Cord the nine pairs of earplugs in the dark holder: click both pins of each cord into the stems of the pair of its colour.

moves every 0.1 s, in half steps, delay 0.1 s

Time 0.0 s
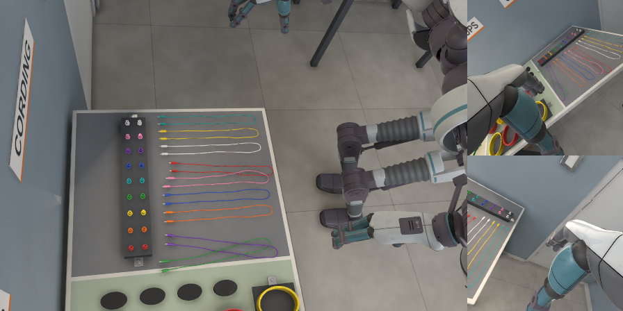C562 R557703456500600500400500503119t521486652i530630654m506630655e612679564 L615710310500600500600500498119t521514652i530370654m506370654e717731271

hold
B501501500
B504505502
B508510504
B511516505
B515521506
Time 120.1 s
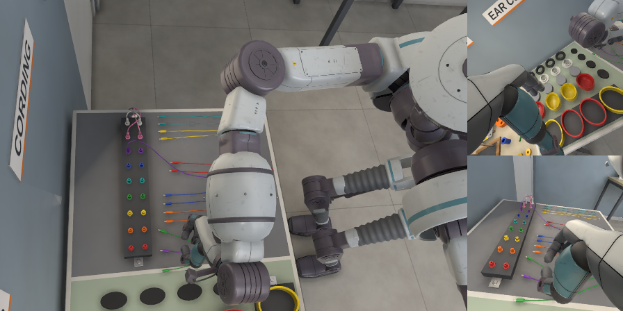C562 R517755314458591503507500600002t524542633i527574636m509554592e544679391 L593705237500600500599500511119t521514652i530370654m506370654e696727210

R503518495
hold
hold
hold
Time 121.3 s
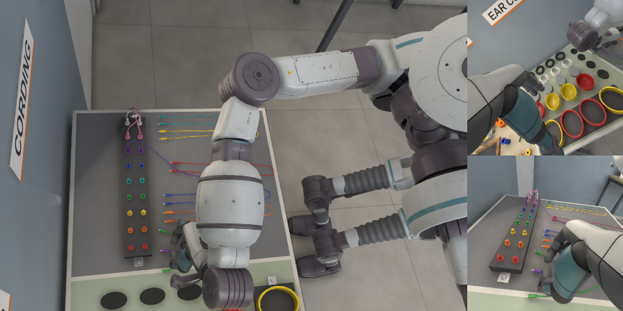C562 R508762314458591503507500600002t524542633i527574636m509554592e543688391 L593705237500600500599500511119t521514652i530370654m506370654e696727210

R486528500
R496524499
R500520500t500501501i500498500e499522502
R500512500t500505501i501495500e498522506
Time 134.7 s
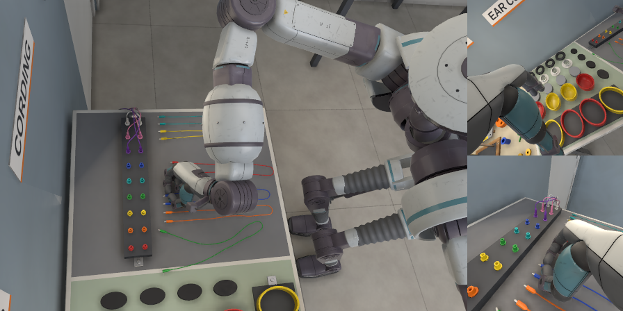C562 R505768353460591486467500594000t524546633i527568635m509554587e540672435 L593705237500600500599500511119t521514652i530370654m506370654e696727210

R496464502502496497500i501497498m500500496
R492452504504488491500
R484444509509476479500m500501497
R477442513514466471500e518450538
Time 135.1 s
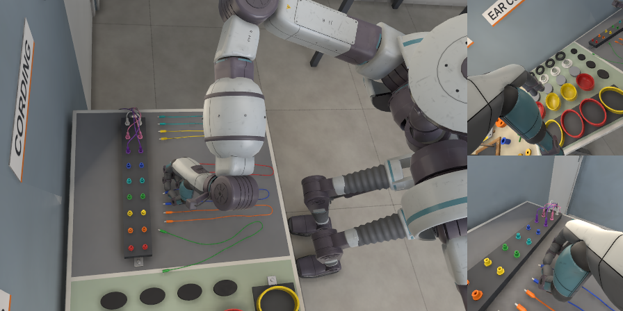C562 R504760353465593485461500592000t524546633i528568635m509554582e542666440 L592705237500600500599500511119t521514652i530370654m506370654e696727210

R468446515521456466500e518452534
R464454514526448462500
R461466515534442460500
R458476515540440462500t501504499i500496498
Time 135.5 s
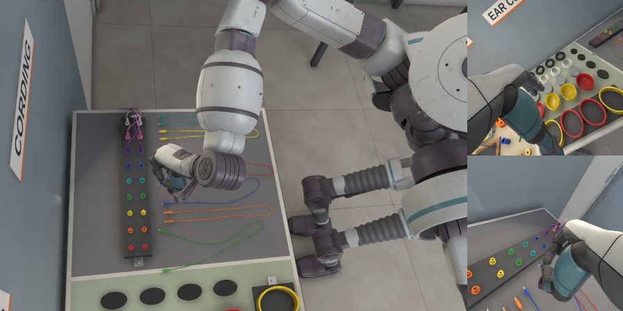C562 R499750357494600495433500575000t524546633i528567635m509555581e545658444 L593705237500600500599500511119t521514652i530370654m506370654e696727210

R459484514545438465500m500500499
R461492515549436470500t501505498i501495497
R464498514553436478500t501506498i501494497m500501498
R465500513554436484500t501507497i501493496e496502456
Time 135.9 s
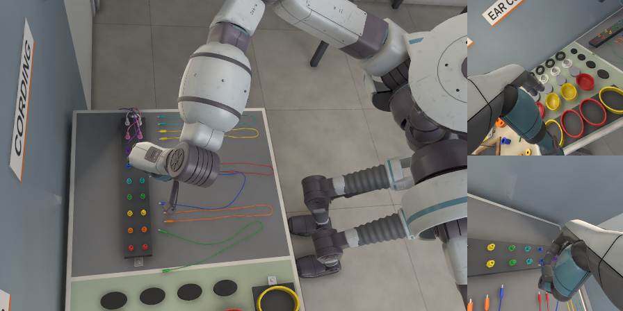C562 R491747362513595530408501538000t524547633i528568636m509555580e545655437 L592705237500600500599500511119t521514652i530370654m506370654e696727210

R466500511556438492500e494512469
R469504513557438497500e491524482
R472504513555438503500e490528493
R476506515553440507500e493520503
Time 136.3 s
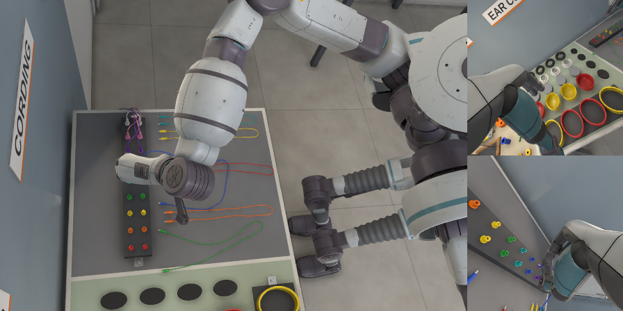C562 R484746366496574568400500494000t524547633i527568636m509556579e543659432 L592705237500600500599500511119t521514652i530370654m506370654e696727210

R478506514547446512500e494520516
R481508514542452513500e497514519
R485520512533460515500
R487528508524468514500t501506497
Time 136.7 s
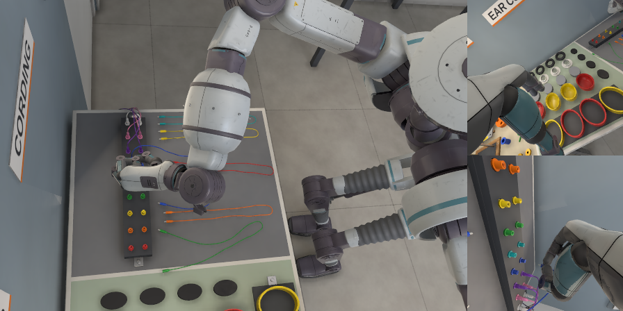C562 R477747370460544580411500455000t524547633i527568636m509556579e542662434 L592705237500600500599500511119t521514652i530370654m506370654e696727210

R495534504514482507500t501504498i501496497
R498534503t501503499i501496498e491532506
R499524502500498500500m500500501e492532509
Rt501503498
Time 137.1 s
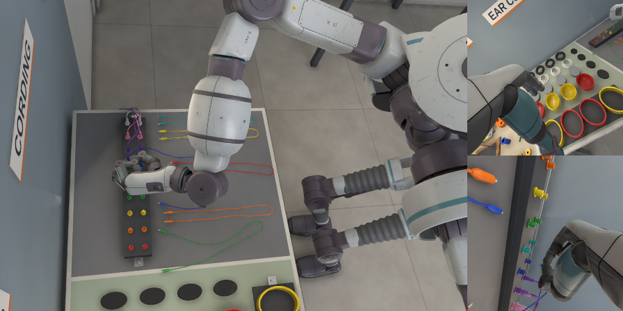C562 R476753370452538579415500448000t524547633i528568636m509556579e541666435 L593705237500600500599500511119t521514652i530370654m506370654e696727210

hold
Rm500499501
hold
hold
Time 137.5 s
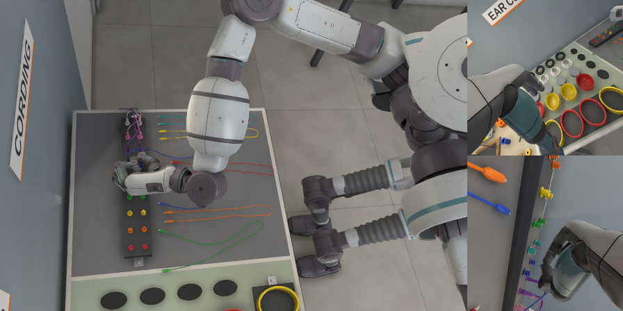C562 R476753370451538579415500448000t524547633i528567636m509555580e541666435 L593705237500600500599500511119t521514652i530370654m506370654e696727210

R501504498494500501500
R503508499489500502500
R503510499
R502508501
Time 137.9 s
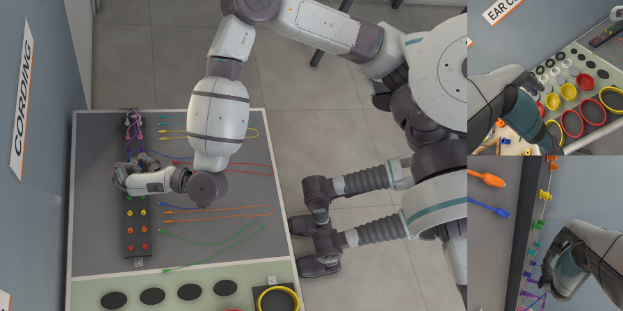C562 R476754370451541577415497448000t524547633i528567636m509555580e541667436 L592705237500600500599500511119t521514652i530370654m506370654e696727210

R500506500
hold
Rt501504499
Rm500501499
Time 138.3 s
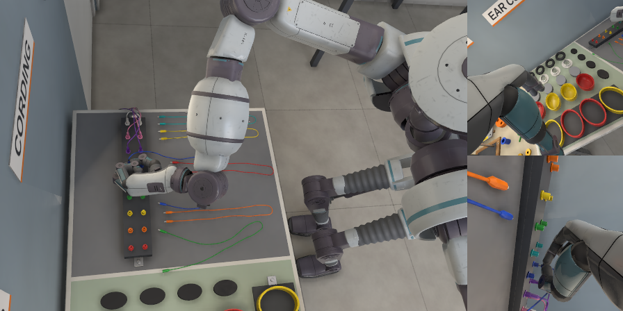C562 R476755370451541577415497448000t524547633i528567636m509555580e541668436 L593705237500600500599500511119t521514652i530370654m506370654e696727210

Ri501496497
Rt501504498
hold
hold
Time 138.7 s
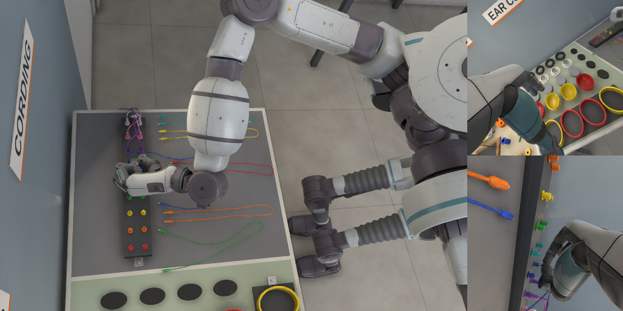C562 R476755370451541577415497448000t524547633i528568635m509556579e541668436 L593705237500600500599500511119t521514652i530370654m506370654e696727210

hold
hold
Ri500496498m500500499
Ri500495498m500499501
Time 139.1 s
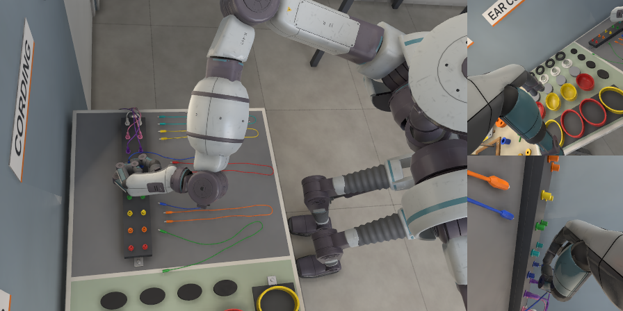C562 R476755370451541577415497448000t524547633i528568635m509556579e541668436 L593705237500600500599500511119t521514652i530370654m506370654e696727210

Rt501508496i501492496m500499502
R500502500t502512494i503488493
R500504500t502513493m500501500
R502508501t502514493i502486491m500501498
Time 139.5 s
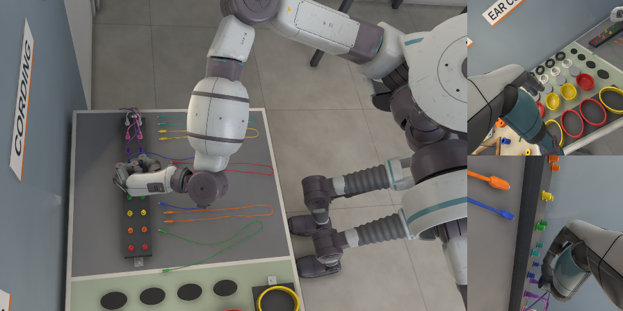C562 R476755370451541577415496448000t524548633i531568636m509555581e541668436 L593705237500600500599500511119t521514652i530370654m506370654e696727210

R503512499t503516491i499483488
R503516499t505518490i500480486
R503518499t507520488i504478483
R502520501t507523486i506475482
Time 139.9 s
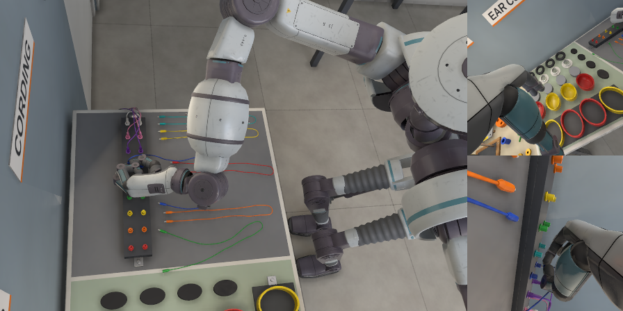C562 R477757370451541577415496448000t522549632i527568637m509556579e541669435 L593705237500600500599500511119t521514652i530370654m506370654e696727210

R503516499t507526483i507473479
hold
hold
R500508500
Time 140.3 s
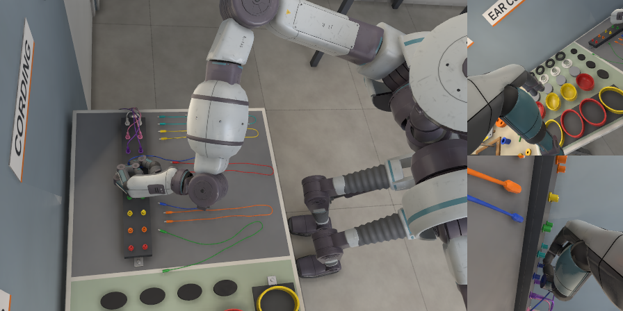C562 R477758370451541577415496448000t522549632i527568637m509556579e540669435 L593705237499600500599501511119t521514652i530370654m506370654e696727210

R500502500t506520488i505478484m500499502
R500500500t504506496i502492493m500498508
Rt503495500i500504498m500499508
Rt502493501i499507499m500500508
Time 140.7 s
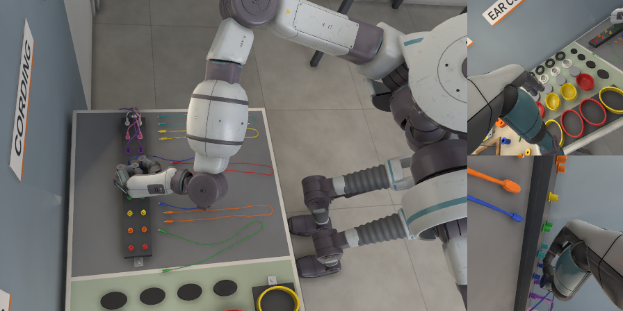C562 R476757370451541577415497448000t523548632i527569636m509554585e541669435 L592705237500600500599500511119t521514652i530370654m506370654e696727210

Rt502492501i499507499m499500507
R501498498t500496501i499504500m499500506
Ri500501500m500500503
Rm500500501
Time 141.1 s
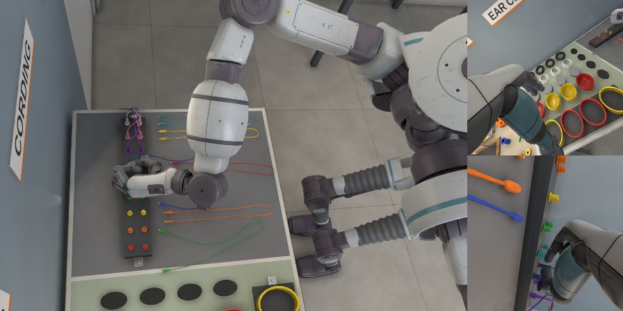C562 R477757370451541577415497448003t524542633i527575635m508554592e541669435 L593705237500600500599500511119t521514652i530370654m506370654e696727210

hold
R500498500i500499500
R503486495
R508472488498502499500
R517460482491510496500
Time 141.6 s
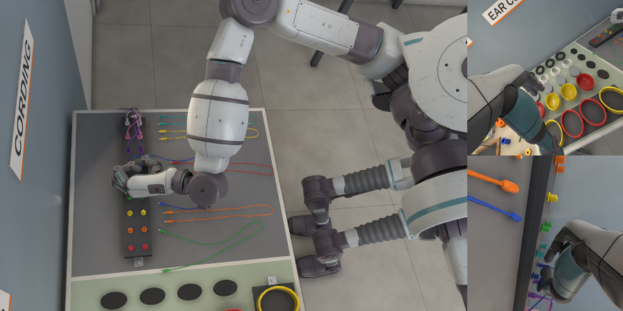C562 R477755369451541577415497448002t524542633i527575635m508554593e541667435 L592705237500600500599500511119t521514652i530370654m506370654e696727210

R521460480482522491500
R525470481471536486500
R531488482461546483500
R534498485452554485500
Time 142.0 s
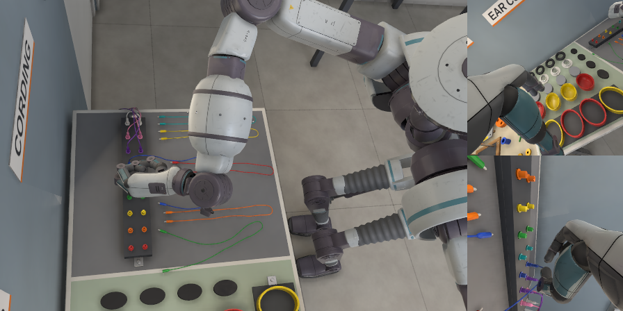C562 R483749365469557576406496465002t524542633i527574635m508554593e541668435 L593705237500600500599500511119t521514652i530370654m506370654e696727210

R537502488447558489500e496526514
R539500488446560495500e502496511
R542500487444562501500e506480516
R545502487445562507500e504494527
